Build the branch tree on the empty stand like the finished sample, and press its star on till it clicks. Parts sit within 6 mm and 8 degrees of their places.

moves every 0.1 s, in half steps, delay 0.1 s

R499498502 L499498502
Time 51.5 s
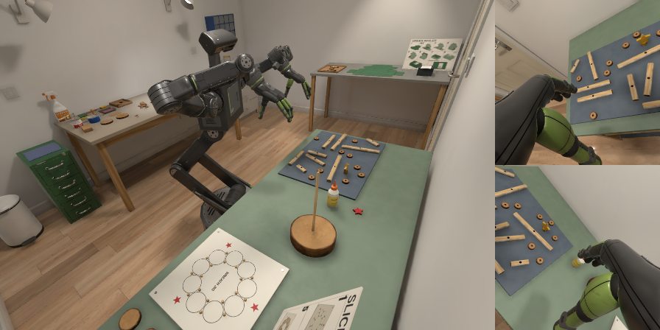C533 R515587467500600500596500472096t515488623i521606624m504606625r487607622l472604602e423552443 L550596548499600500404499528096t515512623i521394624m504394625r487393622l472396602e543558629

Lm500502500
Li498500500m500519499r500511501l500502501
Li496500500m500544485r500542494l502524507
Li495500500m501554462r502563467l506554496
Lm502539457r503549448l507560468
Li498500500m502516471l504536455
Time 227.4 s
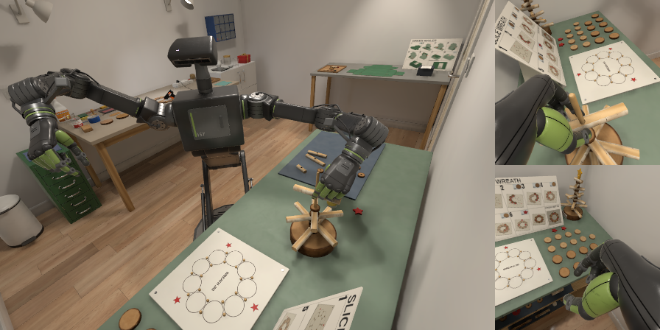C533 R381573374542591504509500400018t515523624i515570625m506543575r490540566l479539560e333539468 L538617382463591521553502585010t515475624i517444626m507456567r490459560l478460554e566592463

L499536502
L499516502
hold
hold
hold
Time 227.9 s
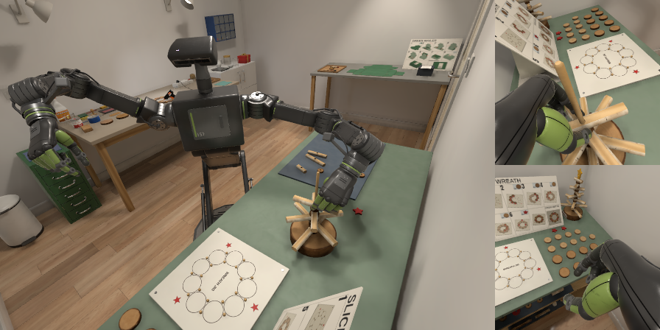C533 R381573374542591504509500400018t515523624i515570625m506543575r490540566l479539560e333539468 L538626382463591521553502585010t515475624i517445626m507456567r490459560l478460554e566596465

Lt500497499i500503499
Lt499500500i500501500
Lt500502500i500498500
Lt500504500i500496500
Lt500508500i499485499m500500502r500500502l500500501
Lt500505500m500501503l501501502
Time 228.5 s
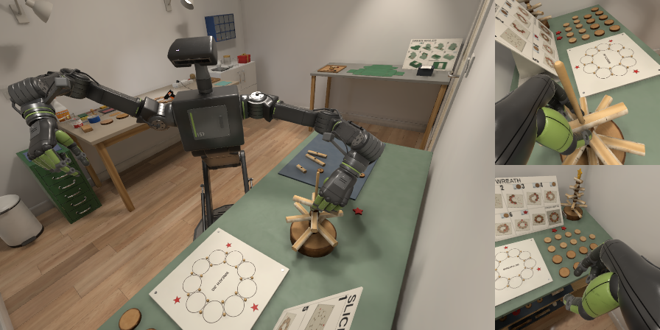C533 R381573374542591504509500400018t515523624i515570625m506543575r490540566l479539560e333539468 L538626382463591521553502585013t515478624i516442626m507456567r490459560l478460554e566596464

Lt500499500i499491500m500502504r500500502l501501503
Lt500495500m500501504r500500502
Lt500495500r500500502l500500502
Lr500500502l500500502
L503494499m500499502r500500502
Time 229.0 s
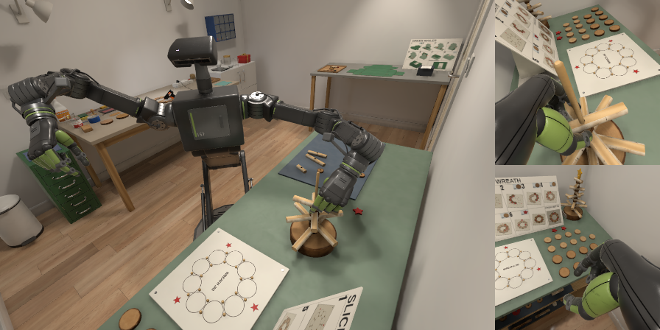C533 R381573374542591504509500400018t515523624i515570625m506543575r490540566l479539560e333539468 L538626382463591521553502585020t515478624i515429626m507457573r490459563l479461557e566596465

L508484497l500500501
L513470493r500501501l500500501
L519458489r500501501
L519458489
L515466492
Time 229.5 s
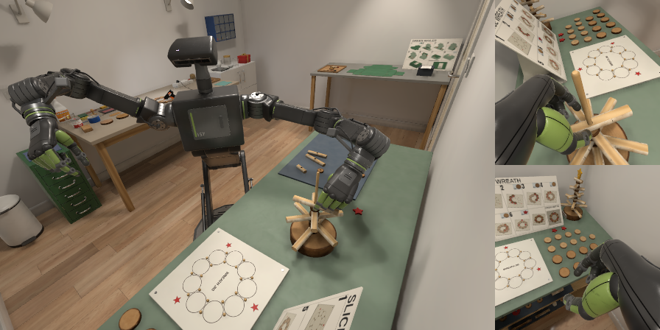C533 R381573374542591504509500400018t515523624i515570625m506543575r490540566l479539560e333539468 L540621380463591521553502585019t515477624i515429626m507456574r490459566l478461559e565594462

L511478496
L504488500
hold
L499498502
hold
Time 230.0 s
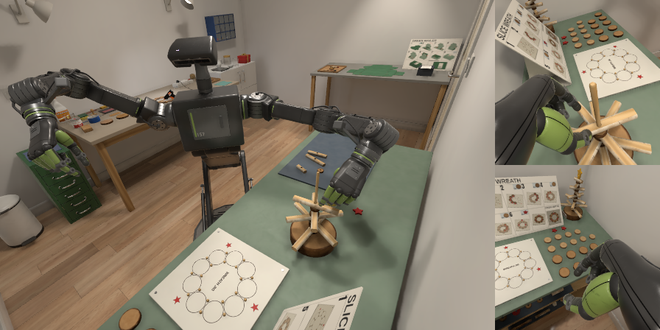C533 R381573374542591504509500400018t515523624i515570625m506543575r490540566l479539560e333539468 L543616379463591521553502585019t515477624i515429626m507456574r490460566l478461560e563591459

Lt500501500i500499500
Lt499508501i499490501
Lt499520502i499478501
Lt500529500i500472499
Lt501526497i501477497
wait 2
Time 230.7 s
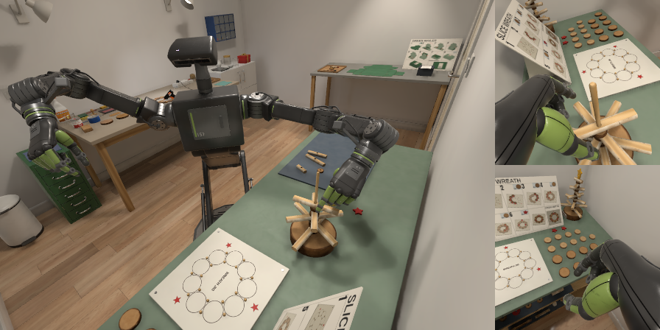C533 R381573374542591504509500400018t515523624i515570625m506543575r490540566l479539560e333539468 L543616379463591521553502585063t515506625i515399625m507456574r490460566l478461560e563591459

hold
hold
L515498510t500489501i500512501
L535498520500502500500e507492508
L562502536500506500500t500487500i500512498e511490519
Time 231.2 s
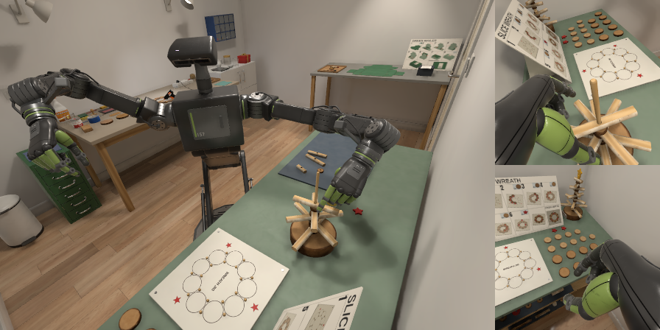C533 R381573374542591504509500400018t515523624i515570625m506543575r490540566l479539560e333539468 L545616380463591521553502585060t515506624i515404626m507456574r490460566l478461560e563591460

L580504554502508501500t500490495i500511488
L590514570502508501500t500488488i501513482
L586522582502508501500t500488484i501510486
L577532592502508501500t500490488i500503494
L564538599502510501500t500495493i500503499
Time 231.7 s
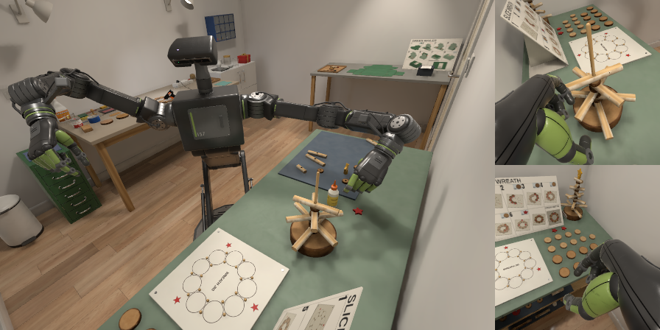C533 R381573374542591504509500400018t515523624i515570625m506543575r490540566l479539560e333539468 L567620397464590524559502581030t516486611i516423608m507456574r490460566l478461560e568591467

L550542601502510501500
L539546600502508501500t500499499i500501500
L535550603502508501500t500496499i500503499m500500498r500500499l500500499
L536552606503508499500t500499500i500502500m499500500r500500501l501500500
L535552607503508499500t501497500i501504499m500500499r500500499l501500499
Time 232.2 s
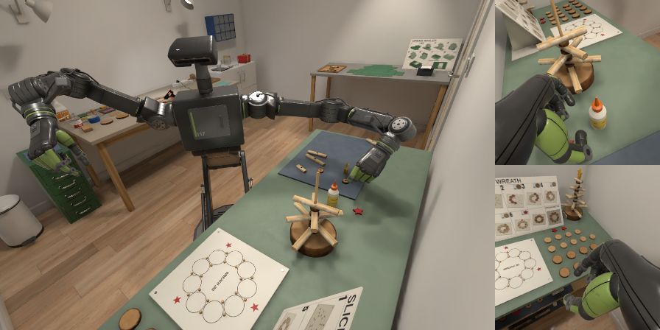C533 R382573374542591504509500400018t515523624i515570625m506543575r490540566l479539560e333539468 L580633425466590528565501576023t516480606i517427607m507456573r490460565l478461559e576594489

L535552609502508501500t501500500i500499500m500500501r500500501l500500501
L534552607502508501500
L533550599502508501500
L523552579502506501500
L513554554500504500500
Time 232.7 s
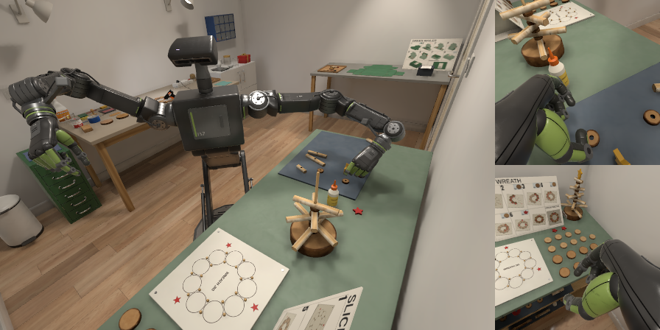C533 R382573374542591504509500400018t515523624i515570625m506543575r490540566l479539560e333539468 L589648452468589532570500571023t517480606i517426607m506456574r490460566l478461560e578590506

L503548526500504500500
L497538505
L495522497
hold
hold
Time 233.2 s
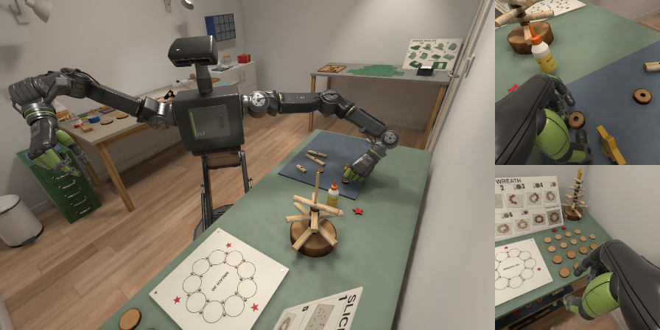C533 R382573374542591504509500400018t515523624i515570625m506543575r490540566l479539560e333539468 L590658457468589532572501570023t517480606i517426607m506456574r490460566l478461560e578591507

hold
hold
hold
L498496499
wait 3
L496506496
L493516492
L493524492
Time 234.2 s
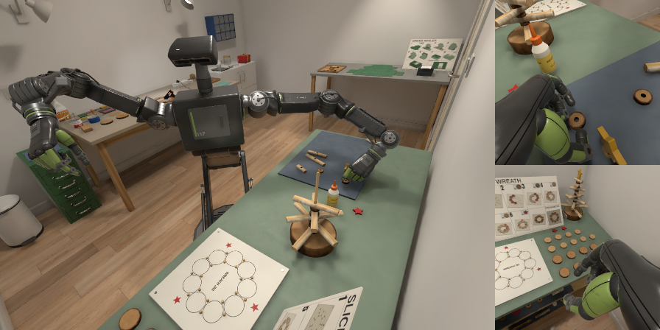C533 R382573374542591504509500400018t515523624i515570625m506543575r490540566l479539560e333539468 L589658457468589532572500570023t517480606i517426607m506456574r490460566l478461560e578591507

L494524495
L495520497
L498514499
L500508500
hold
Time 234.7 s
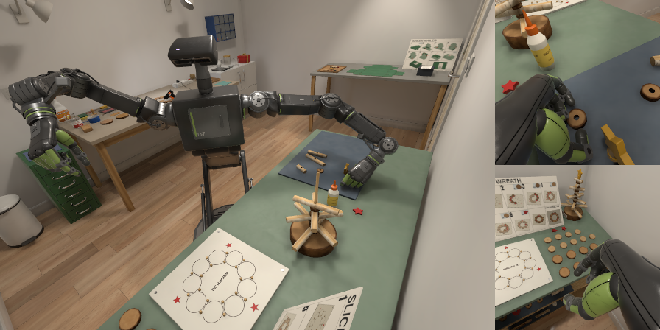C533 R382573374542591504509500400018t515523624i515570625m506543575r490540566l479539560e333539468 L589664455468589532572500570023t517480606i517426607m506456574r490460566l478461560e578594504

Lt499501501
hold
Lt499497501i500504501
Lt500496501
Li501505500
Lt500496500i501505500
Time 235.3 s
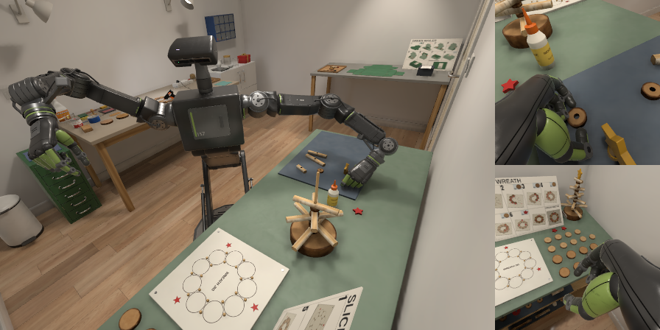C533 R381573374542591504509500400018t515523624i515570625m506543575r490540566l479539560e333539468 L589665455469589532572500570020t517478607i517430608m506456574r490460566l478461560e578595504

Li501505500
Lt500497500i501505500
Lt499501499i500501499r500500499l501500499
Lm500500498r500500498l501500498
Lt499500500m500500497r500500497
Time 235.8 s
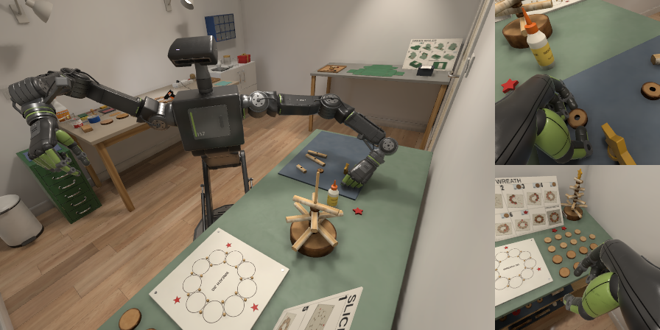C533 R382573374542591504509500400018t515523624i515570625m506543575r490540566l479539560e333539468 L589665455468589532572500570016t518476606i518434608m506456574r490460566l479461560e578595504

Lt500498501i500502500l500499498
Lm500500498
Lr500500499
Ll500500499
L497496501
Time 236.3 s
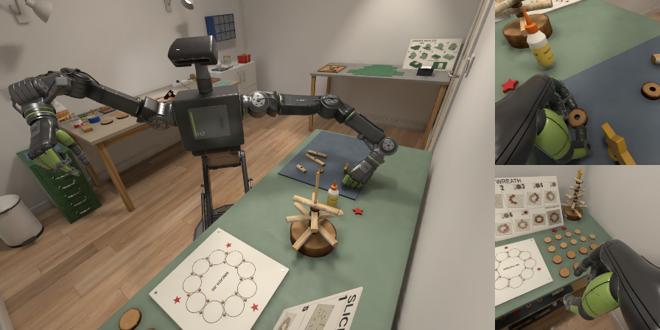C533 R382573374542591504509500400018t515523624i515570625m506543575r490540566l479539560e333539468 L589665455469589532572500570015t518475607i517434608m506456571r490460563l479460557e578595504

L496484500t499500499
L494466499500498500500
L478444495500494500500
L457430492500492500500
L433428486500486500500
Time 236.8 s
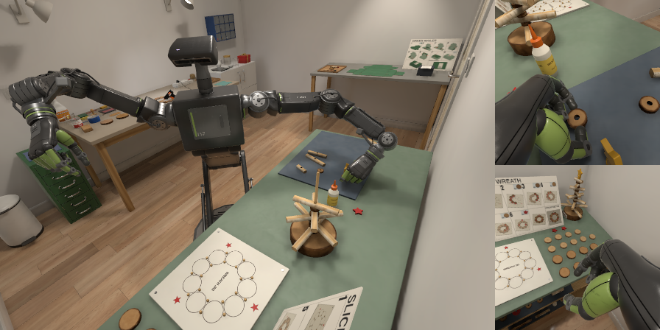C533 R382573374542591504509500400018t515523624i515570625m506543575r490540566l479539560e333539468 L585657454468589532570500571015t517476606i517434608m506456571r490460563l479460556e578590508

L415430482500482500500
L404430476500480500500
L399428474499478502500
L398430467499478502500
L399434460499478502500
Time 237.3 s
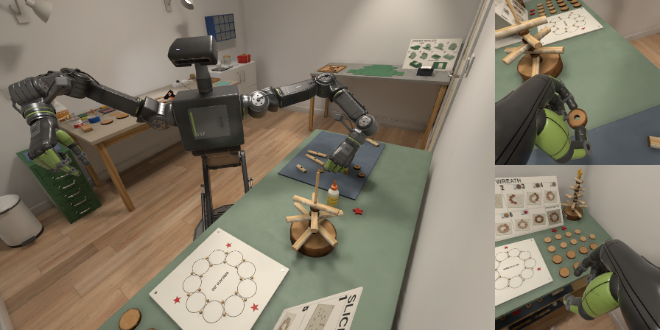C533 R381573374542591504509500400018t515523624i515570625m506543575r490540566l479539560e333539468 L562638448463589526557500582015t517476606i517434608m506456571r490460563l479460556e576576521

L401440452499478502500
L403444444500476500500
L405450434500478500500
L408456429499478502500
L411460424499478502500
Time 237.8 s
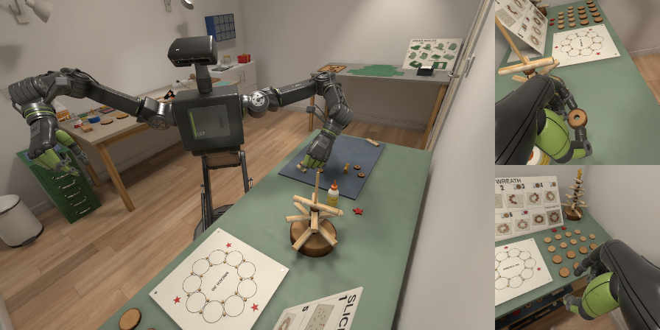C533 R381573374542591504509500400018t515523624i515570625m506543575r490540566l479539560e333539468 L536624433459589518540499592015t517476606i517434608m506456571r490460563l479460556e576574520

L412460422499478502500
L413462420499478502500e499608386
L414462418500476500500
L414460418498476499500
L413462420498478499500
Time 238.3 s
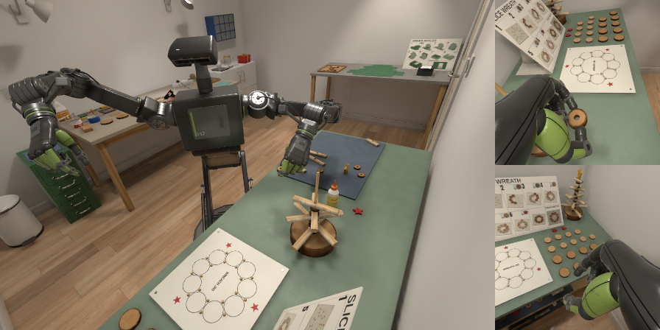C533 R382573374542591504509500400018t515523624i515570625m506543575r490540566l479539560e333539468 L512614411456589510521500598015t517476606i517434608m506456571r490460563l479460556e577598494

L412462422500478500500
L412462422500478500500
L412462422500478500500
L411464424498478499500
L411464424497478501500
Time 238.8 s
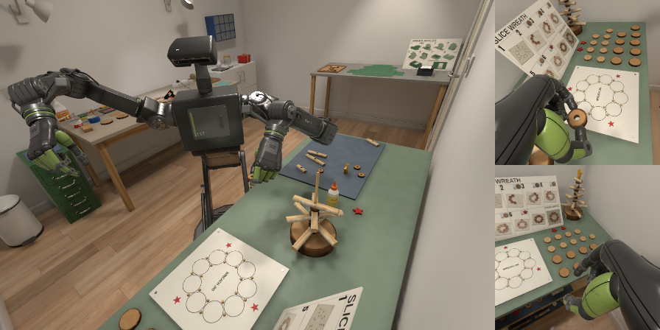C533 R381573374542591504509500400018t515523624i515570625m506543575r490540566l479539560e333539468 L488604388455589501501499600015t517476606i517434608m506456571r490460563l479460556e561603458

L413464423499478502500
L421466426500480500500
L428468434498482499500
L448478452498486499500e442470464
L468486470499490502500e463478479
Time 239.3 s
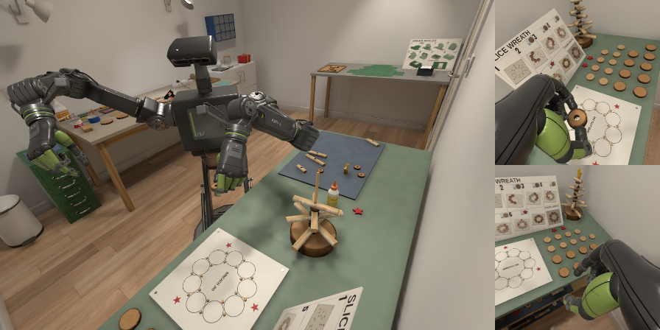C533 R381573374542591504509500400018t515523624i515570625m506543575r490540566l479539560e333539468 L466595369456589493483500599015t517476606i517434608m506456571r490460563l479460556e537594437

L489494486
hold
hold
hold
hold
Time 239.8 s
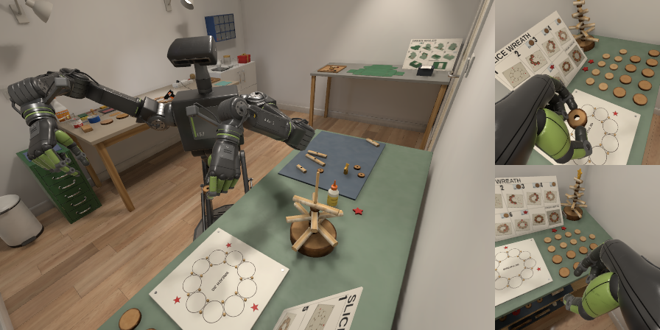C533 R381573374542591504509500400018t515523624i515570625m506543575r490540566l479539560e333539468 L463594365455589491480500598015t517476606i517434608m506456571r490460563l479460556e532591434

hold
L504498504
L506500505
hold
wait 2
B500499502
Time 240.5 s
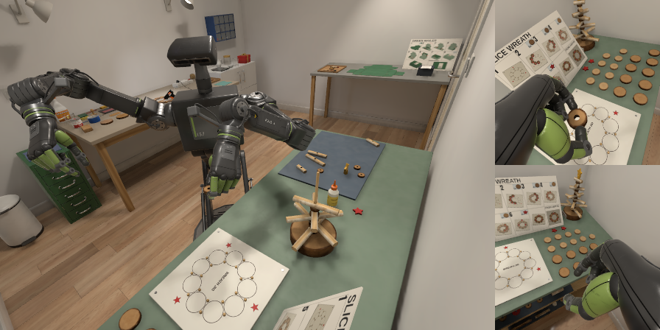C533 R381573374542591504509500400018t515523624i515570625m506543575r490540566l479539560e333539468 L464594366455589491480500598015t517476606i517434608m506456571r490460563l479460556e533592434

B500497509
B501493519
B502488531
B503484541
B503480550
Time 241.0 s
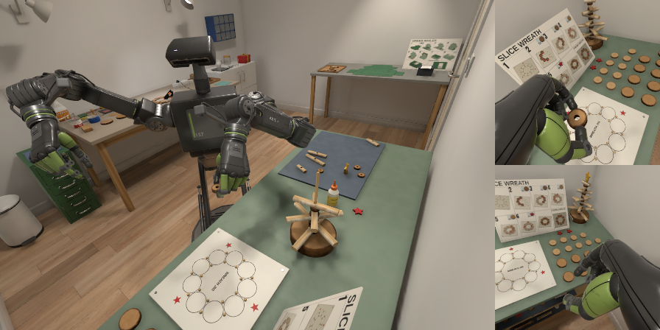C533 R387573369542591507516500401018t515523624i515570625m506543575r490540566l479539560e333539462 L470594367456589488473500596015t517476606i517434608m506456571r490460563l479460556e534592438

B504477558
B505475566
B505473572
B505471576
B506470579
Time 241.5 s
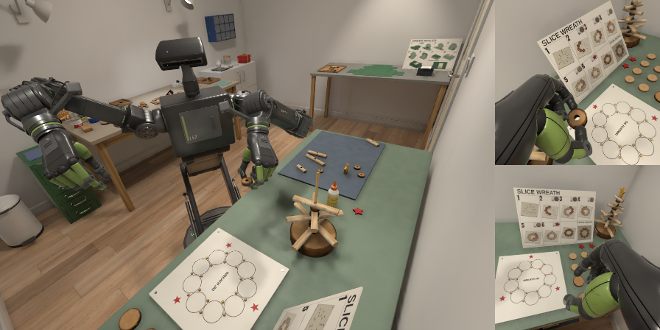C533 R410573355539591516539500408018t515523624i515570625m506543575r490540566l479539560e335539434 L491594372460589478451500587015t517476606i517434608m506456571r490460563l479460556e536592456

B506469580
B506469579
B506470577
B506472574
B505474569
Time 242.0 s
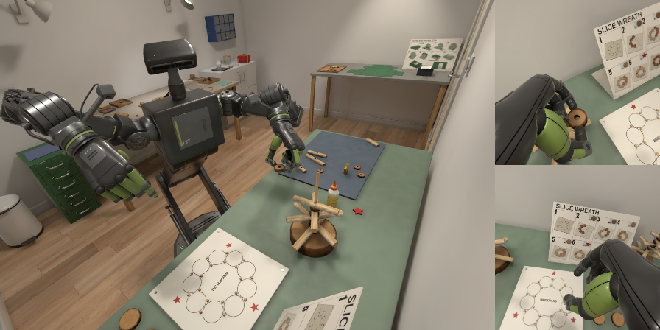C533 R440573346532591527564500423018t515523624i515570625m506543575r490540566l479539560e346539399 L513594386468589467428500570015t517476606i517434608m506456571r490460563l479460556e532592480

B504476563
B503479555
B503483546
B502486536
B502490526
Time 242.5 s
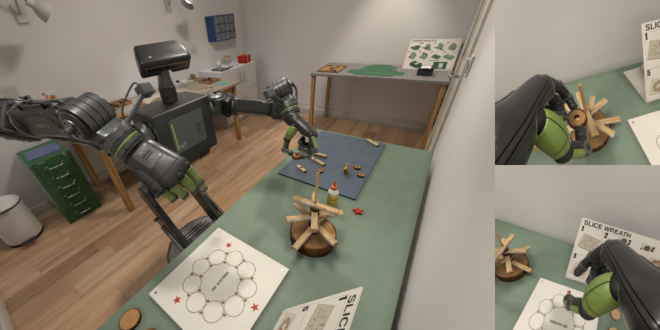C533 R464573345526591533579500438018t515523624i515570625m506543575r490540566l479539560e362539377 L527594400476589461415500553015t517476606i517434608m506456571r490460563l479460556e525592496

B501494515
hold
hold
hold
hold
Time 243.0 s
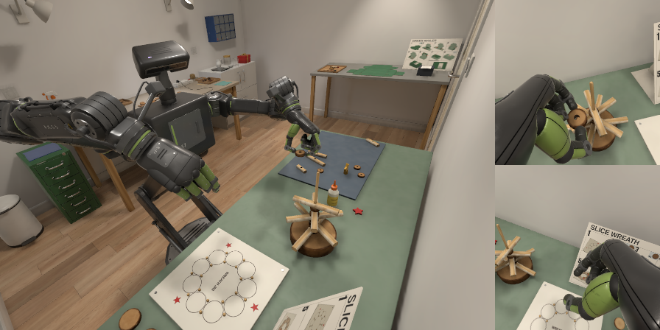C533 R468573346525591534581500441018t515523624i515570625m506543575r490540566l479539560e366539372 L529594403477589460413500550015t517476606i517434608m506456571r490460563l479460556e523592500

hold
hold
hold
hold
L499496479500504500500
L506494454500506500500
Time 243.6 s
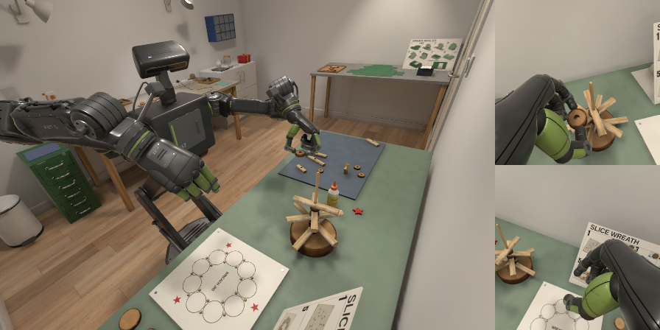C533 R468573346525591534581500441018t515523624i515570625m506543575r490540566l479539560e366539372 L529594402477589461413500550015t517476606i517434608m506456571r490460563l479460556e523592500

L533496438
L559498440
L558498455498500499500
L542496474
L521494490
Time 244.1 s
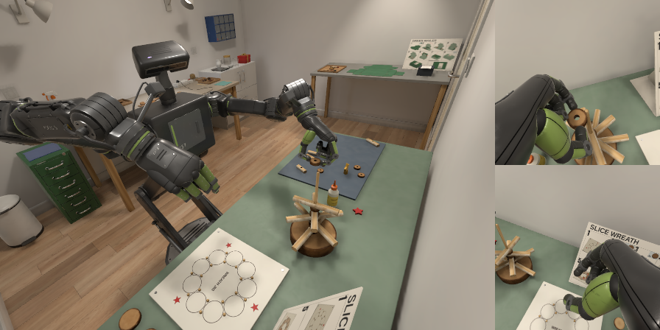C533 R468573345525591534581500441018t515523624i515570625m506543575r490540566l479539560e366539372 L538594388476589462415499553015t517476606i517434608m506456571r490460563l479460556e518587487

hold
hold
L501500503
L499500502
L493502496
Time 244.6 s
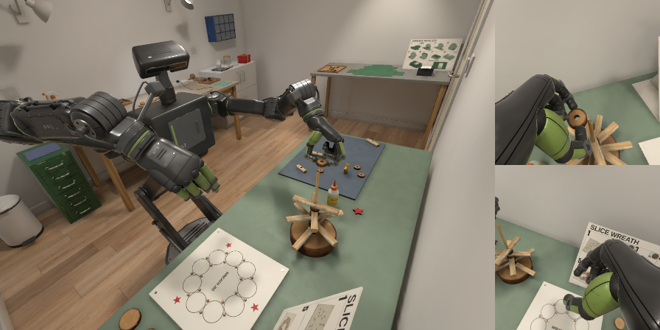C533 R468573346525591534581500441018t515523624i515570625m506543575r490540566l479539560e366539372 L541594387476589461415500552015t517476606i517434608m506456571r490460563l479460556e518586485

L486504488499500497500
L485508486497500496500
L486512488
L491514495
L497512501
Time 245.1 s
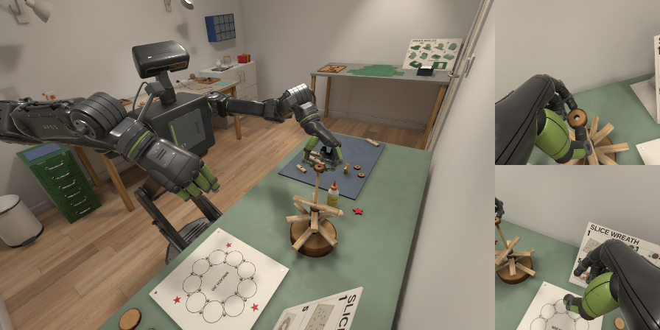C533 R468573346525591534581500441018t515523624i515570625m506543575r490540566l479539560e366539372 L538596383478589460415502552015t517476606i517434608m506456571r490460563l479460556e517588484

L501510503
L501508503
L498504504
hold
hold
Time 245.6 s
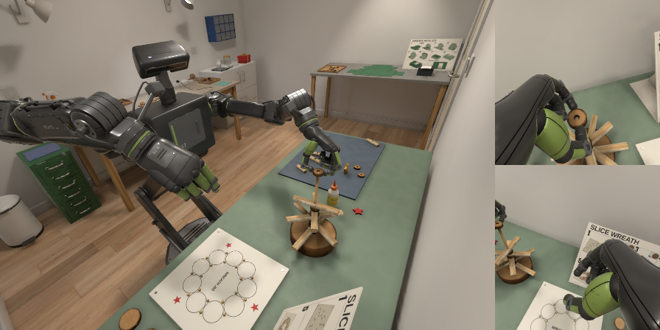C533 R468573346525591534581500441018t515523624i515570625m506543575r490540566l479539560e366539372 L538599383478589460415502552015t517476606i517434608m506456571r490460563l479460556e517590484

L501498503
hold
L498500504
L498512504
L501530503
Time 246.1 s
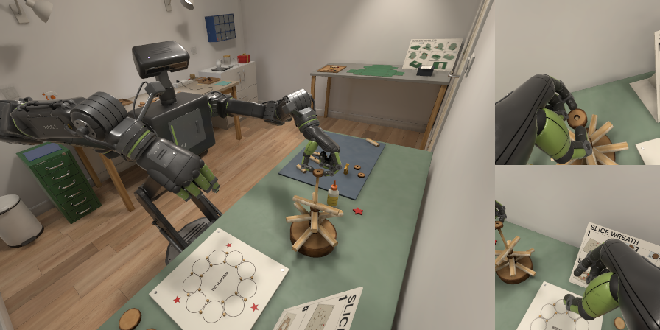C533 R468573346525591534581500441018t515523624i515570625m506543575r490540566l479539560e366539372 L538599383478589460415502552015t517476606i517434608m506456571r490460563l479460556e517590484

L501554503e504528511
L499574502
L499584502
L501582503
L499562502
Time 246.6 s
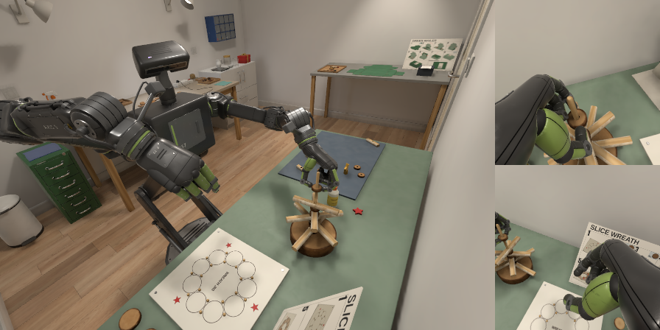C533 R468573346525591534581500441018t515523624i515570625m506543575r490540566l479539560e366539372 L538615383478589460415502552015t517476606i517434608m506456571r490460563l479460556e517599487

L499542502
L499520502
hold
hold
Lt500499500
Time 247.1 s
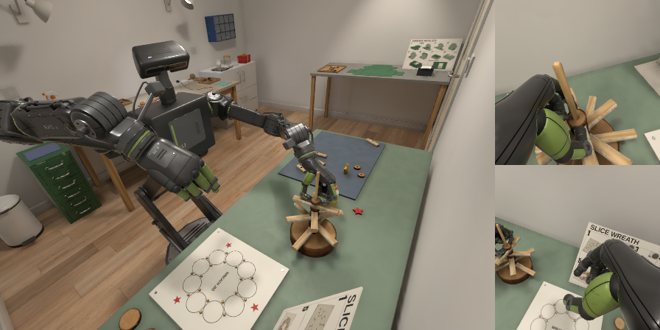C533 R468573346525591534581500441018t515523624i515570625m506543575r490540566l479539560e366539372 L538626383478589460415502552015t517476606i517434608m506456571r490460563l479460556e517605488

Lt500499500i500501500
Lt500501500i500499500
Lt500504501i500497500
Lt499506501i499495500
Lt499505500i499492500m500500502r500500502l500500501
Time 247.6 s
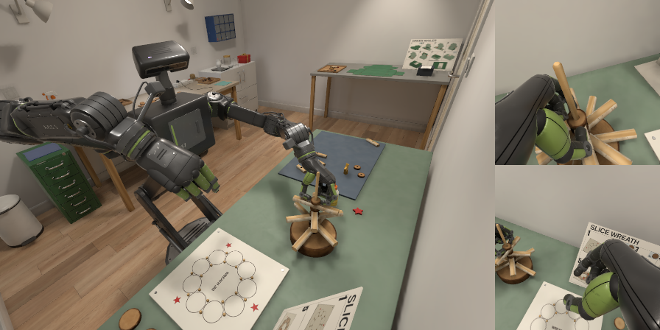C533 R468573346525591534581500441018t515523624i515570625m506543575r490540566l479539560e366539372 L538626383478589460415502552018t517477606i517433608m506456571r490460563l479460556e517605488

Lt499501499i499495499m500500503l500500502
Lt500499499r500500502
Lr500500502
Lm500500501l500500501
L500496504
L503488508
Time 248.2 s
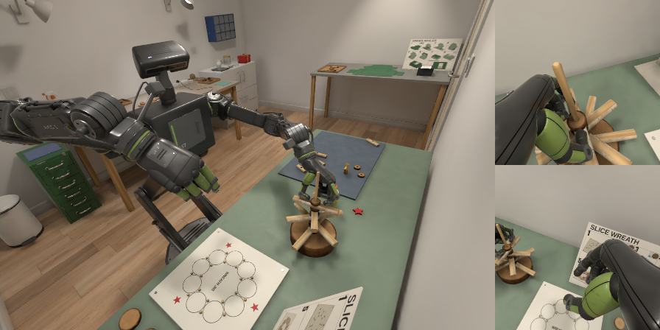C533 R468573346525591534581500441018t515523624i515570625m506543575r490540566l479539560e366539372 L538626383478589460415502552024t516481606i516426607m506456574r490460566l478460559e517605488

L506478514
L510464521
L512456524
L512460522
L509472518
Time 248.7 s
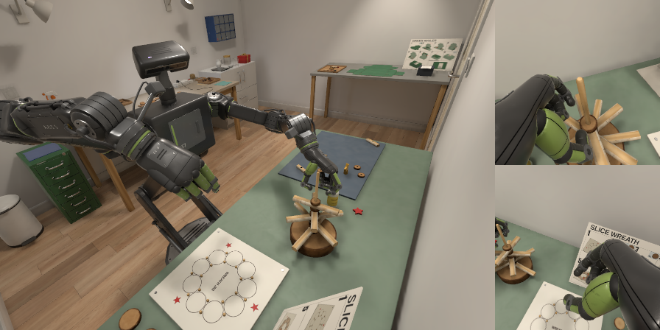C533 R468573346525591534581500441018t515523624i515570625m506543575r490540566l479539560e366539372 L540618387478589460415502552024t516481606i516426607m506456574r490460566l478460559e518602491

hold
L500494504
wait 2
Li500500501
Lt501501504i499496506
Lt503509513i498487514
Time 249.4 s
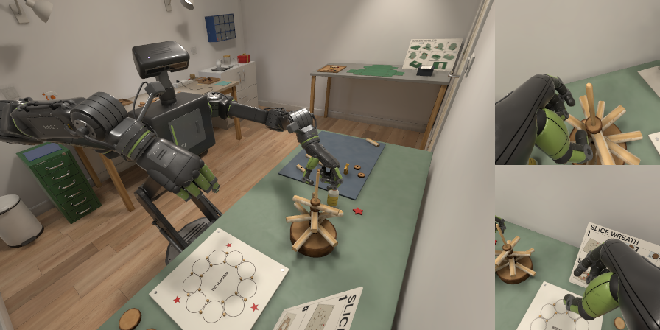C533 R468573346525591534581500441018t515523624i515570625m506543575r490540566l479539560e366539372 L541616388478589460415502552024t516481606i516426608m506456574r490460566l478460559e519601492

Lt501520517i498476515
Lt498527511i500475508
Lt497521504
hold
Lt499504499
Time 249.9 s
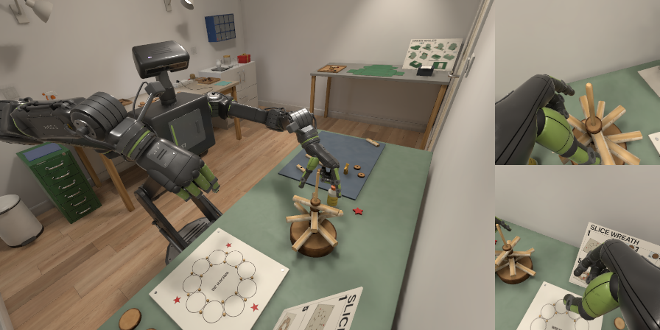C533 R468573346525591534581500441018t515523624i515570625m506543575r490540566l479539560e366539372 L541616388478589460415502552069t516510624i515395624m506456574r490460566l478460559e519601492

hold
hold
L504498518500496500500t500492502i500507502e506496514
L508498538500490500500t500483502i500518502
L512500569500482500500
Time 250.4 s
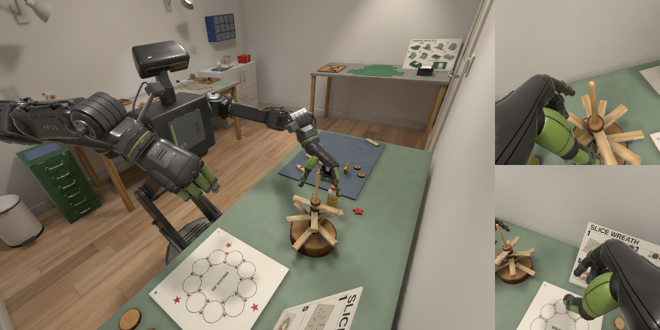C533 R468573346525591534581500441018t515523624i515570625m506543575r490540566l479539560e366539372 L542616390479589460414502550064t515507624i515400625m506456574r490460566l478460559e520601493

L516504593500476500500t500490500i500511500
L522506612500470500500t500492499i500510499
L524514622502466501500t500490500i500510500
L522520625502466501500t500489500i500512500e506516599
L521526623502466501500t500490500i500505500e501510601
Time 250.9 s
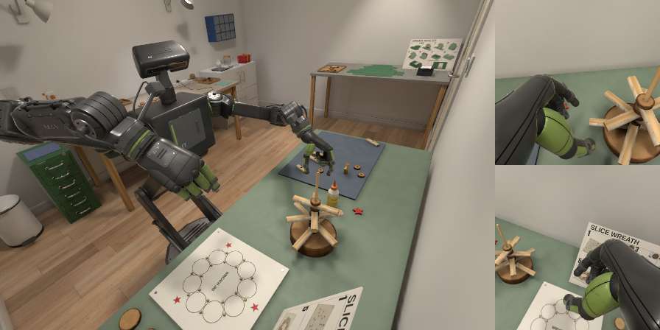C533 R468573346525591534581500441018t515523624i515570625m506543575r490540566l479539560e366539372 L547618417490589456404502526034t515488625i515422625m506456574r490460566l478460559e524605513

L522532621502466501500t500491500i500506500
L522538621502464501500t500499499i500506499
L523542619502464501500t501488497i502518496m500500498r500500498l501500499
L523542619502466501500t500496499i500504499m499500500r499500500l501501500
L521542618502466501500t500487498i501509498m500500498r500500498l500500499
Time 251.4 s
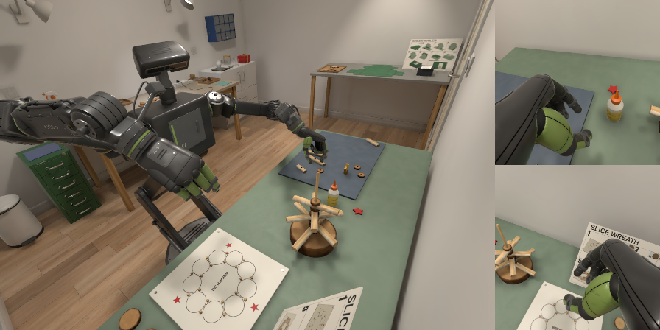C533 R468573346525591534581500441018t515523624i515570625m506543575r490540566l479539560e366539372 L554628449505589456400502494012t516474623i516438623m506456573r490460565l479460559e521609539

L522542616503466499500t499503501i499491502m500500501r500500501l500500501e469488588
L522542616502466501500i499492502e467480579
L522542616502466501500e464478576
L521540614502466501500t500503501e463474569
L520542607502468501500
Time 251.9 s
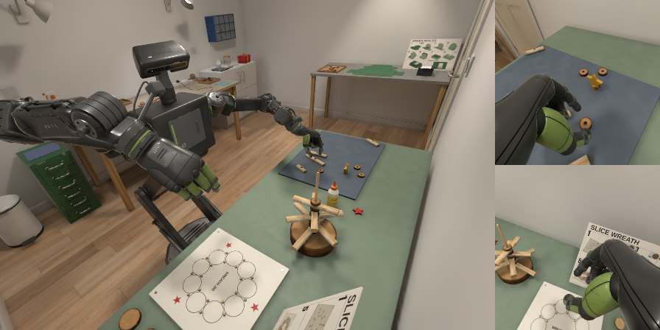C533 R468573346525591534581500441018t515523624i515570625m506543575r490540566l479539560e366539372 L560640480518590460407502463017t515476624i515430625m506456574r490460566l479461559e512606563

L518544588502474501500
L517550564502482501500
L514544539500490500500
L509536518500496500500
L504520506
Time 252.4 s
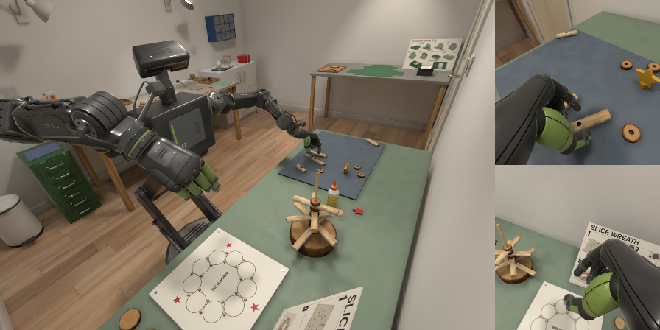C533 R468573346525591534581500441018t515523624i515570625m506543575r490540566l479539560e366539372 L565652499524590465415502448019t515477625i515430625m506456574r490460566l479461559e505601573

hold
hold
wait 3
L497496496
hold
hold
